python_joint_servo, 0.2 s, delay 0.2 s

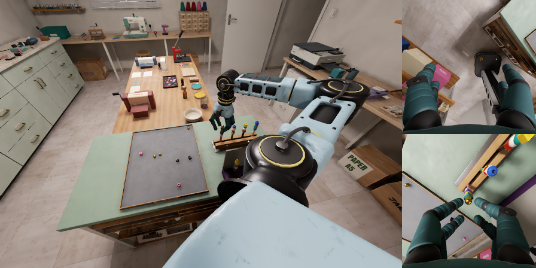R joints 80 110 -88 111 -88 83 1, 307 -518 159, 0 3 -100, -100 0 0, 18, tips 18 -17 131, 19 17 131, -19 17 131, -19 -17 131. L joints 123 71 -96 109 -71 110 -49, 402 318 359, 0 0 -100, 0 -100 0, 112, tips 19 66 131, 19 -66 131, -19 -66 131, -19 66 131. Torso joints 738. Base. Head -54 46. Camera 99 -66 620, 40 -57 -72, -81 -58 0
right.servo_j([1.404, 1.921, -1.528, 1.943, -1.528, 1.444, 0.019])
right.gripper.move(0.018)
right.move_thumb(0.018, -0.017, 0.131)
right.move_index(0.019, 0.017, 0.131)
right.move_middle(-0.019, 0.017, 0.131)
right.move_ring(-0.019, -0.017, 0.131)
left.servo_j([2.143, 1.231, -1.674, 1.902, -1.237, 1.918, -0.850])
left.gripper.move(0.112)
left.move_thumb(0.019, 0.066, 0.131)
left.move_index(0.019, -0.066, 0.131)
left.move_middle(-0.019, -0.066, 0.131)
left.move_ring(-0.019, 0.066, 0.131)
torso.move(0.738)
base.move(0.000, 0.000, 0.000)
head.move(-0.950, 0.801)

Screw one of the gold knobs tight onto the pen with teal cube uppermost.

right.servo_j([1.416, 1.950, -1.541, 1.954, -1.539, 1.467, -0.757])
right.move_middle(-0.019, 0.016, 0.131)
right.move_ring(-0.019, -0.016, 0.131)
